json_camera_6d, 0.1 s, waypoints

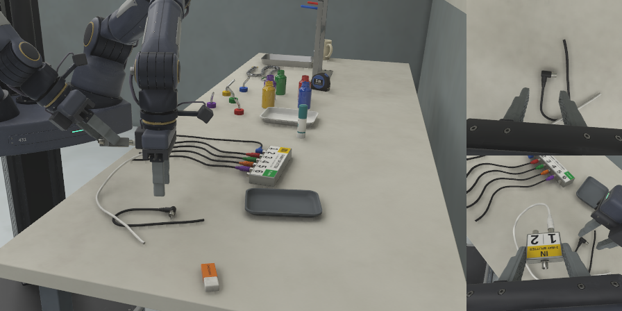R -262 -37 1046, 65 62 45, 56 2 -83, 54. L -141 56 986, -2 93 37, -3 37 -93, 46. Camera 483, 2 -93 -37
{"right": {"position": [-0.262, -0.037, 1.046], "rotation": [0.519, -0.788, 0.332, 0.559, 0.018, -0.829], "gripper": 0.054}, "left": {"position": [-0.141, 0.056, 0.986], "rotation": [0.999, 0.031, -0.022, -0.032, 0.370, -0.929], "gripper": 0.046}}

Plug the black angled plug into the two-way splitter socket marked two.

{"right": {"position": [-0.263, -0.037, 1.045], "rotation": [0.518, -0.788, 0.331, 0.558, 0.018, -0.829], "gripper": 0.044}, "left": {"position": [-0.141, 0.059, 0.987], "rotation": [0.999, 0.031, -0.022, -0.032, 0.370, -0.929], "gripper": 0.020}}
